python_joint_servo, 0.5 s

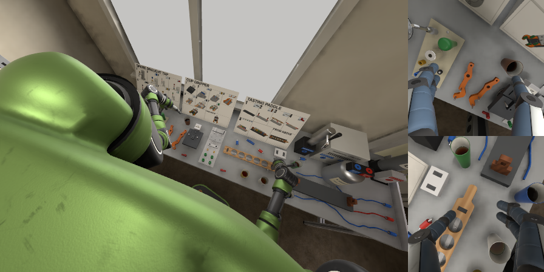R joints 0 -9 96 17 -43 119, 520 -244 113, 29 -33 -90, -73 -68 1, 74, tips 0 -46 146, 12 45 147, -12 45 147. L joints 54 21 69 40 -98 78, 439 592 154, 3 3 -100, 64 -77 0, 126, tips 0 75 145, 12 -74 147, -12 -74 147. Torso joints 785. Base. Camera 85 40 990, 37 25 -90, 57 -82 0
right.servo_j([0.005, -0.152, 1.669, 0.290, -0.750, 2.082])
right.gripper.move(0.074)
right.move_thumb(0.000, -0.046, 0.146)
right.move_index(0.012, 0.045, 0.147)
right.move_middle(-0.012, 0.045, 0.147)
left.servo_j([0.941, 0.375, 1.213, 0.692, -1.706, 1.361])
left.gripper.move(0.126)
left.move_thumb(0.000, 0.075, 0.145)
left.move_index(0.012, -0.074, 0.147)
left.move_middle(-0.012, -0.074, 0.147)
torso.move(0.785)
base.move(0.000, 0.000, 0.000)

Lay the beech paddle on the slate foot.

right.servo_j([0.011, -0.152, 1.668, 0.298, -0.751, 2.073])
left.servo_j([0.939, 0.369, 1.224, 0.692, -1.708, 1.366])
base.move(-0.005, 0.106, -0.064)
